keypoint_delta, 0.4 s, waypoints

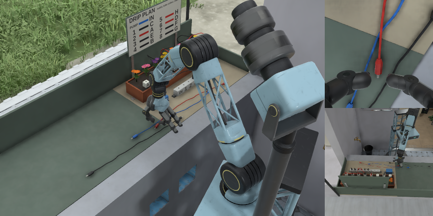R -29 1328 1422, -5 100 -8, 90 1 -43, 23, tips 0 -24 158, 30 124 157, 0 22 160, -30 125 157. Camera 2276, 0 65 76, 100 0 0

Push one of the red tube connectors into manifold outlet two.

R504527510499500498498500497t500500500m500500500r500499500
